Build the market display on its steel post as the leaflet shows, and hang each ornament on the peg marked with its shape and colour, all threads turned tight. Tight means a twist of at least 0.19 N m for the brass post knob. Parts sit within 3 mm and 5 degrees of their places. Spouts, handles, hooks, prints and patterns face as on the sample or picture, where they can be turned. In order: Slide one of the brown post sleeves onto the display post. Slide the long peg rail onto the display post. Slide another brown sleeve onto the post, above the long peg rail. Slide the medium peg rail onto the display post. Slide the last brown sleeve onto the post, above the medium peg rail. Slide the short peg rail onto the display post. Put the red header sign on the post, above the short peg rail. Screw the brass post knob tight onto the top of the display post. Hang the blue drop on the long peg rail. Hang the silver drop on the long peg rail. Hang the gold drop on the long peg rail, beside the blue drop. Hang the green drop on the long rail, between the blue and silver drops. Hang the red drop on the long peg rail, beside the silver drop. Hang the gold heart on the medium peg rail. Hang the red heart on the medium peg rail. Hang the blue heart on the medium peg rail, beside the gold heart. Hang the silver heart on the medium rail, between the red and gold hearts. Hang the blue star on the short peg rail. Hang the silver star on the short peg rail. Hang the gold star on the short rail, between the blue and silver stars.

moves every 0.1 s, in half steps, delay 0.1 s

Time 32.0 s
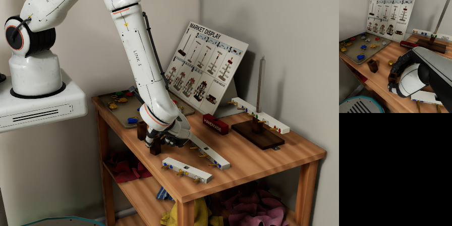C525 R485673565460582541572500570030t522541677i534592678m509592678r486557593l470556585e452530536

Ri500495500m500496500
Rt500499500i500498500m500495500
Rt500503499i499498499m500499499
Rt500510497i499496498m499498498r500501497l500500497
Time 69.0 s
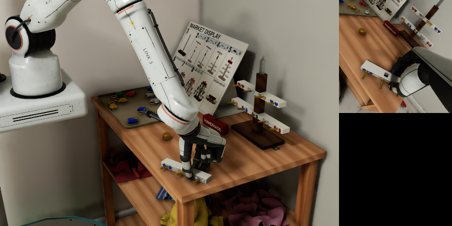C525 R514680531493600506563500577024t520543676i534588678m509589677r486557586l470557578e452532532

hold
R500490502500502500500t504526493r499501496l500501497
R504474504500504500500
R513456511500506500500t504525492r499501497l500501497
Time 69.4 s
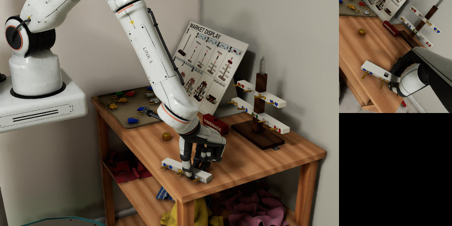C525 R514678532493600506565500576024t521544677i534589678m509589677r486558582l470558574e451530533

R525438518502508500500
R538424529504510502500r500502498
R551414540506512504500
R560412547506512504500
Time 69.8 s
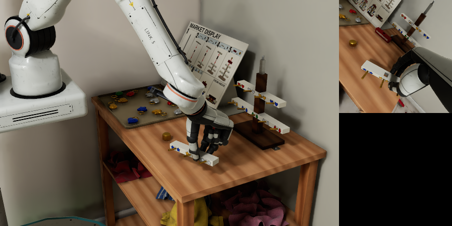C525 R522662538492599509570500571024t521544677i534589678m509589677r486559580l469559573e448523540

R564412550504512502500i498485495m500489496r499502499
R566414554504512502500
R565416556504512502500
R565420558504510500500
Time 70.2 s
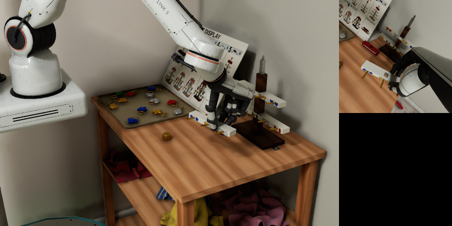C525 R537644549490599512576500564024t521544677i534589678m509589678r485561579l469559572e447518549

R565420560502510500500
R563420560502510500500
R563420560502510500500
R563422562500510498500
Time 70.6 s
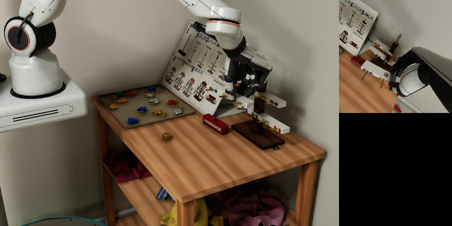C525 R552627562489599514581501559024t521544677i534589678m509589678r485561579l469559572e447516556

R565424564498510498500
R564424568496512496500
R560426567496512496500
R555434565496510496500
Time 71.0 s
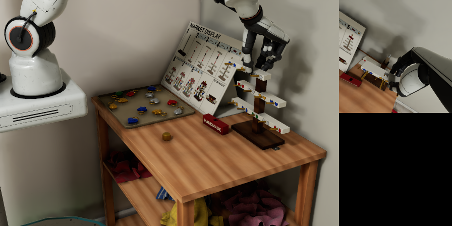C525 R567611577491599512586501552024t521544677i534589678m509589678r485561579l469559572e449516563

R547446558495508494500
R534466547495508494500
R523484532497508494500
R511498517498506496500
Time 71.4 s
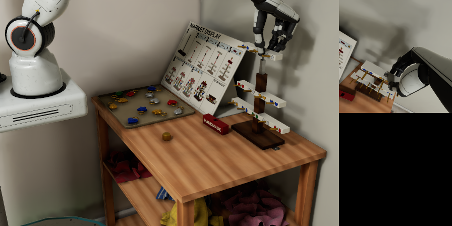C525 R575603586495600508588501547024t521544677i534589678m509589678r485561579l469559572e450517568

R503500506
hold
hold
hold
hold
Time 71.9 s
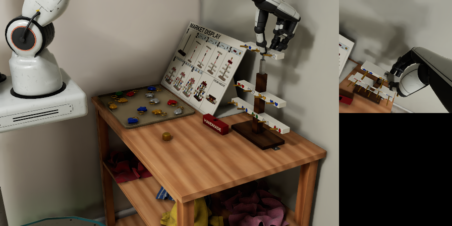C525 R576603588496600508589500545024t521544677i534589678m509589678r485561579l469559572e451517569

R496498500
R494498497
hold
hold
hold
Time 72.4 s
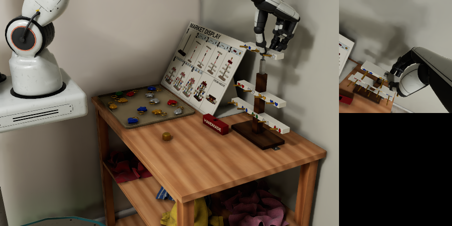C525 R576603587496600508589500545024t521544677i534589678m509589678r485561579l469559572e450517569

R500502500500502502500
R502506500502504504500
R500512502
R500514500502502500500t505525492
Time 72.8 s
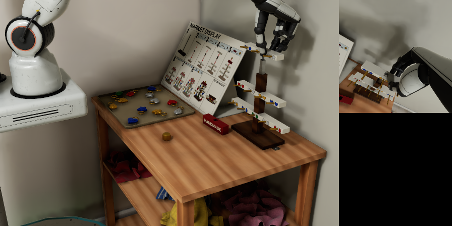C525 R576605587494599509590501544024t521544677i534589678m509589678r485561579l469559572e452518569

R498516500
R498518500
R496518500
R498520500
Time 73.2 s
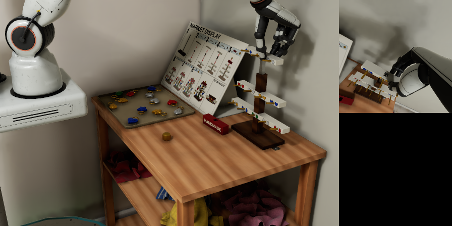C525 R576609587494599510590501543024t522543677i534589678m509589678r485561579l469559572e452519569

R498530500
R498540500500498500500
R498540500
R498532500500498500500
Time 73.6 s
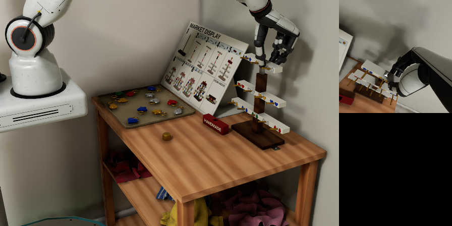C525 R577615587494599509590501544024t522543677i534589678m509589678r485561579l469559572e454520568

R498522502500496500500
R498514502
hold
hold
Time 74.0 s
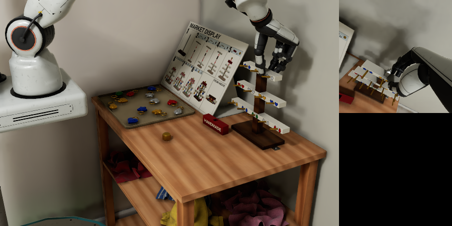C525 R577622588494599509589501546024t522543677i534589678m509589678r485561579l469559572e456522568

hold
R498498500
Rt502519495i498488497m499492497
Rt501507499i499496499m500497499
Rt500499500i500501500m500501500
Rt500499500
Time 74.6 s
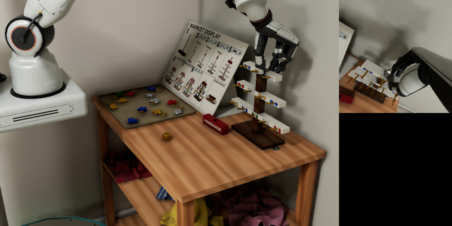C525 R577621588494599509589501545025t522543677i534589679m509589678r485561579l469559572e456522568

R496498500498498498500t500499500i500502500m500502500
R496488502498492496500t500499500i500502500m500502500
R494478505497486492500t500495500i500507500m500506500r500499502l500499502
R489466509493478487500t500490499i500512499m500511500l500499504
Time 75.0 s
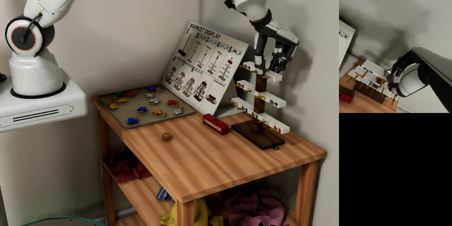C525 R577620588496600508587500549030t522540677i534592679m509592678r485561579l469559572e455521568

R483458517491468483500t500486499i500515499m500515500r500497509l500498504
R476456526492462479500t500484500i500516500m500517500r500498506l501497508
R467462531492456477500t500483500i500516500m500518500
R463470533492454477500t500482500i500517500m500518500r500500503l501500504
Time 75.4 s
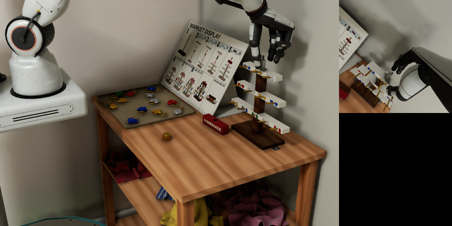C525 R573612592509600502571492570064t521524677i534610678m509610678r486558587l469556579e449516569

R459478535492452475500t500482500i500517500m500518500r500500503l501500503
R455492534492452475500t500482500i500517500m500517500
R451502534492454477500t500482500i499515500m500517500r500500503
R447516534494454477500t500484500i499511501m500514500r500500503l501500501
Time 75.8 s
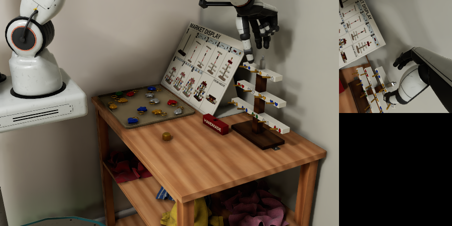C525 R565608599528596501539487591109t521502677i534632678m509632678r486558590l469556583e442511570

R445530531494452477500i500508500r500500503
R441548527492454479500i500505500
R438566525492454481500i500503499
R438580519491456485500
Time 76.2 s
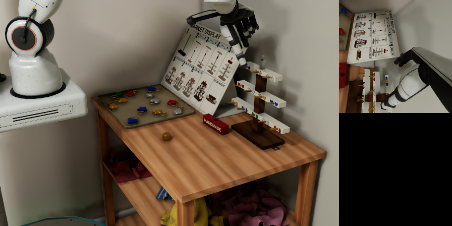C525 R554616606543590508504490599133t521489676i534643678m509644678r486558593l470556584e440509571

R441592513491458489500
R443604507493462493500
R452608502494466496500
R458612498494468499500
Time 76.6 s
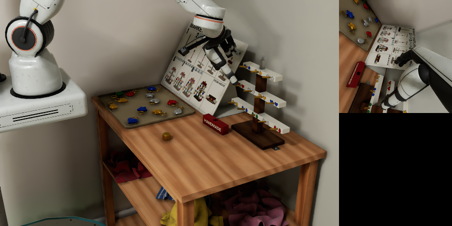C525 R542636610548586516473497596133t521489676i533643678m509644678r486558593l470556584e447515571

R462614497494470501500
R472604496496476502500
R482588494498482500500
R488564495500486500500
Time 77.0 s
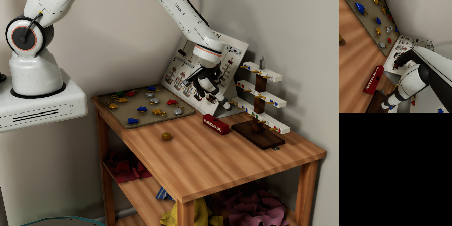C525 R536658610544587523455500589133t521489676i533643678m509644678r486558593l470556584e457523570

R494540497500492498500
R498516500
R498504502500500500500
hold
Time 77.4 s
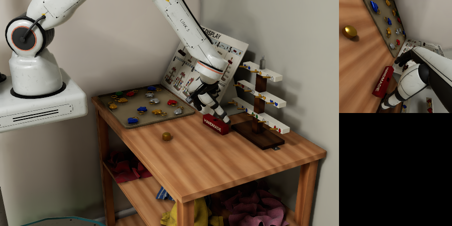C525 R535668609543586526449500586133t521489676i533643678m509644678r486558593l470556584e463530569

R498498500
hold
hold
R504510498
R508524499
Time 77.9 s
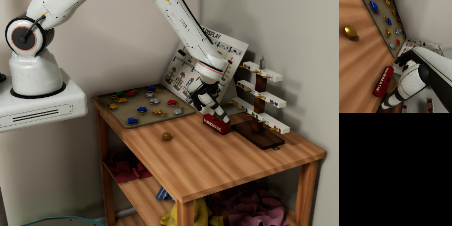C525 R535669609543587526449500586133t521489676i533643678m509644678r486558593l470556584e463531569

R506530501
R504528502
R502526502
R500524502
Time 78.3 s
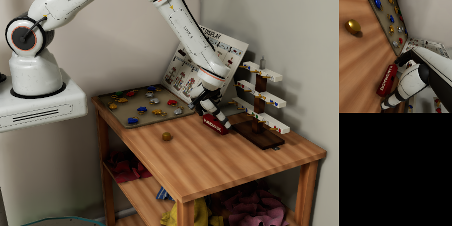C525 R537675609543587526448500586133t521489676i533643678m509644678r486558593l470556584e467536569

R500512500
R500502500
hold
hold
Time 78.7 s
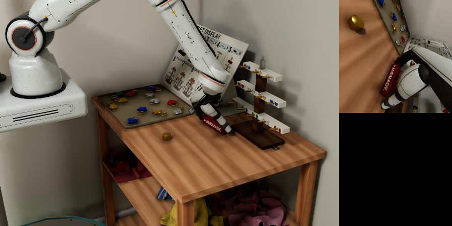C525 R537678610543587526449500586133t521489676i533643678m509644678r486558593l470556584e468537569

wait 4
Rt500505500i500494500m500495500
hold
Rt500505500i500495500
Rt500504500i500495500m500495500
Rt500505500i500495500m500495500
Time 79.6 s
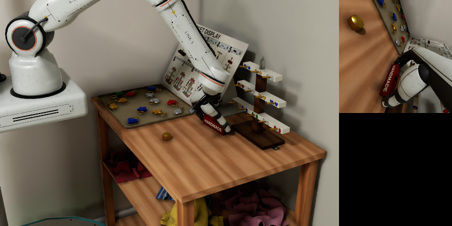C525 R537678610543587526449500586122t522494677i533637678m509639678r486558593l470556584e468537569

Rt500501500i500499500m500495500
Rt500504501i500498501m500499500
Rt500512502i500495501m500496500r500500497l500500498
Rt500520502i500490501m500493500r500500496l501500496
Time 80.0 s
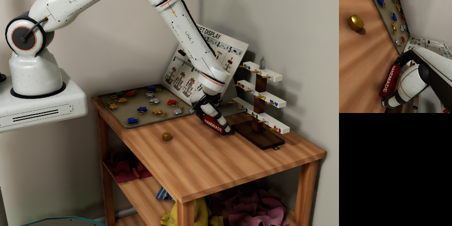C525 R537678610543587526449500586120t522495676i533636678m509636678r486558593l470556584e468537569

Rt500521502i500489501m500491500r500500496
Rr500500496l501501496
Ri499489501m499490500r500501496l501501496
Rr500501496
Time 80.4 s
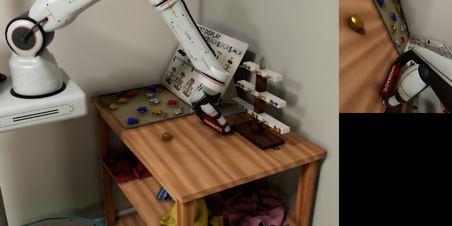C525 R537678610543587526449500586117t521497677i534635678m510636678r486557588l470556579e468537569

Rr500501496l500501497
Rr500501496l500501497
R498488498
R498474496500502498500r500501496l500501497
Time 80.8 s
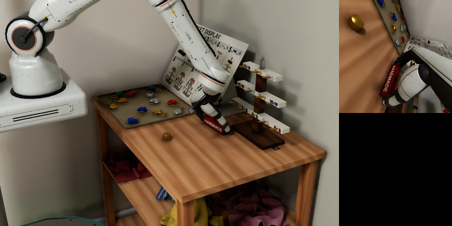C525 R537678610543587526449500586117t521497677i533635678m509636678r486558584l470558576e468537569

R497454490500506498500
R495432484498508498500
R500412478498508496500r499502499l500501499
R502398472501510494500
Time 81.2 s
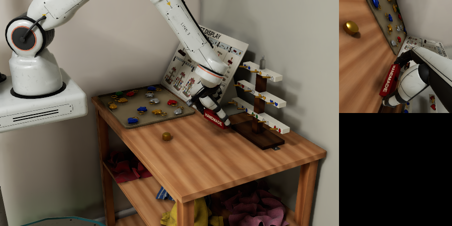C525 R537669607545586524452501588117t521497677i533635678m509636678r486559580l469559573e463530569

R505390468501510494500
R509386469498508496500
R515384469498508498500
R522384472500508498500
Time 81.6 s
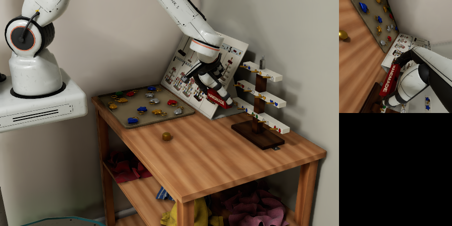C525 R539642600551584519459504591117t521497677i533635678m509636678r486561580l469560572e446514567

R528386472500506498500
R534388475500504498500
R544394478
R556396483500500500500
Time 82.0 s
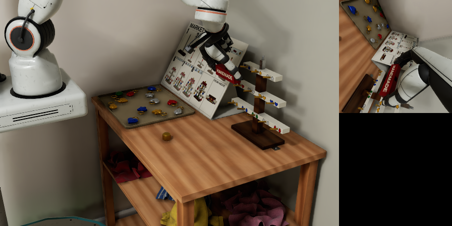C525 R546618594553583517463504593117t521497677i533635678m509636678r486561580l469560572e439509566

R565408488500496504500
R573426494499494506500
R576446501501492506500
R572476506501492506500
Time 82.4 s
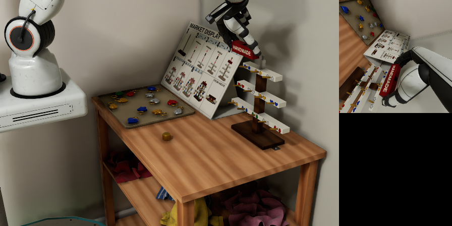C525 R560599592549585519460503591117t521497677i533635678m509636678r486561580l469560572e449517565

R559504509502492504500
R539522509502496502500
R518522506502498500500
R504512502
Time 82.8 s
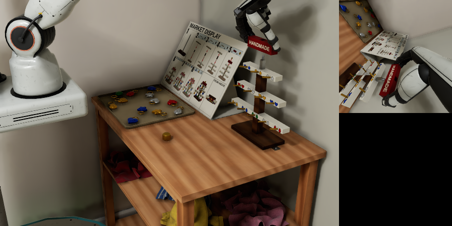C525 R571601593544587522455500589117t521497677i533635678m509636678r486561580l469560572e461528564

R498502500
hold
hold
R498504502500502496500
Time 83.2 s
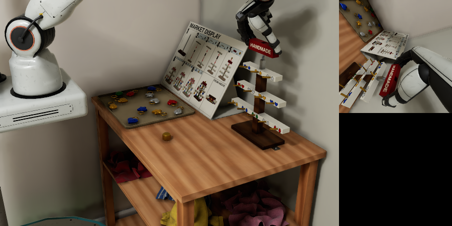C525 R572601593544587523455500589117t521497677i533635678m509636678r486561580l469560572e461528564

R498510504500504496500
R498512504500504496500
R498514502
R496518500
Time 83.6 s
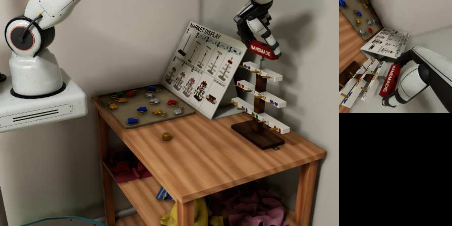C525 R572604594547585522457501590117t521497677i533635678m509636678r486561580l469560572e459526564

R498520500
R498520500
R496522500
R496526500500498500500
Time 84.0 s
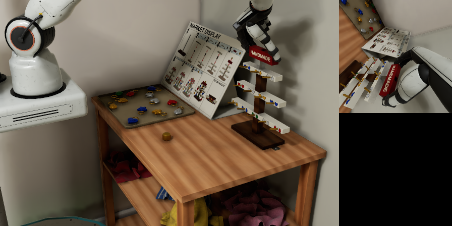C525 R572609594547585522457501590117t521497677i533635678m509636678r486561580l469560572e460527564

R498530500500496500500
R498526500500496500500
R498516500500496500500
hold
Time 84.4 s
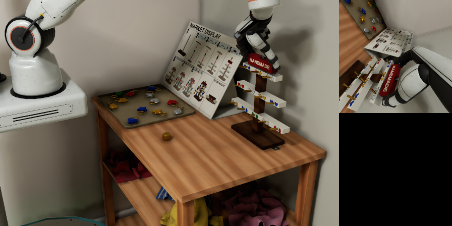C525 R572615594546585523455500589117t521497677i533635678m509636678r486561580l469560572e462530564

hold
Rt501515501i499492501m500493500
Rt500505500i500497500m500498500
R498500500500500498500t500499500i500501500m500501500
Rt500499500i500501500
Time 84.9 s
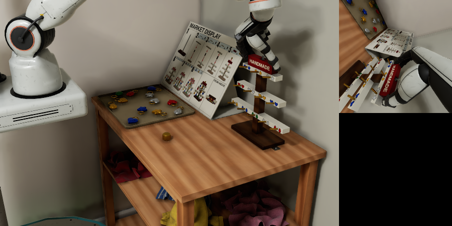C525 R572616594546585524454500589118t521496676i533635678m509636678r486561580l469560572e462530564

R494496499504504496500t500498500i500502500m500502500
R492490499511508493500i500502500m500502500
R490480497519514490500t501495500i500507500m500506500r500499502l500499502
R488476497525522486500r500498506l500500504
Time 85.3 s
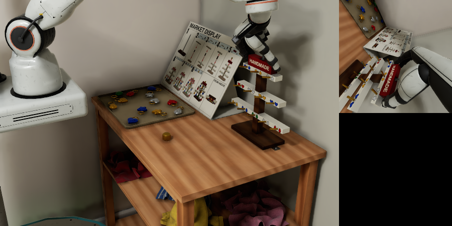C525 R571614594551582526458497591123t521494676i533638678m509638678r486561580l469559572e459526562

R482474496526530480500r500498505l500498505
R478472500524536476500r500498509l501497508
R472472504518540473500i501499500
R469476507508544475500r500499506l501500504
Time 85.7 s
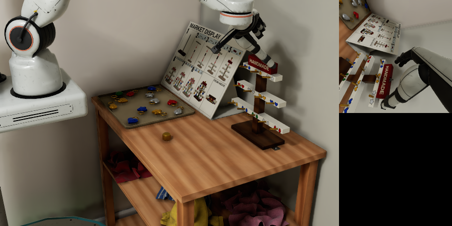C525 R569608594569568526480484597133t521489676i533644678m509643678r486558588l469556580e445513563

R463480511500548476500r500500503l501500502
R459482513492546481500r500500503l501500502
R453488512485546489500
R449492514480542494500l501499502
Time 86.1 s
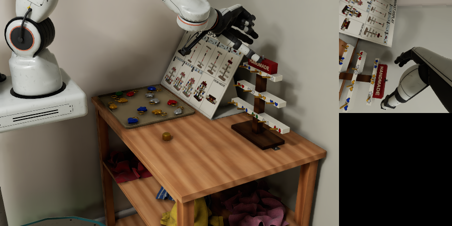C525 R563604594583556502508485599132t522489676i534643678m509643678r486557593l469556583e430504568

R447500513480536504500
R451506512483530513500
R451510510484526519500
R441518511487522529500
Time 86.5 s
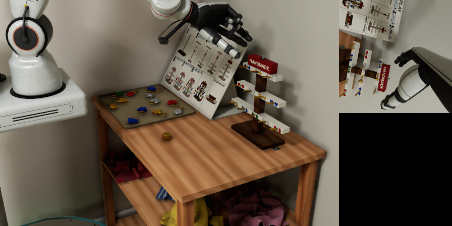C525 R551605594575557467539501592132t522489676i534643678m509643678r486557594l470555585e412498575

R431528510491518537500
R425540506490514543500
R425550504488508545500
R429556504488500545500
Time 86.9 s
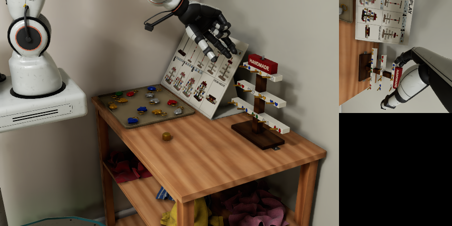C525 R534613594552571453547522585132t522489676i534643678m509643678r486557594l470555585e407497576

R434558502490492545500
R438560497496486544500
R442562493503482540500
R445566489509482537500
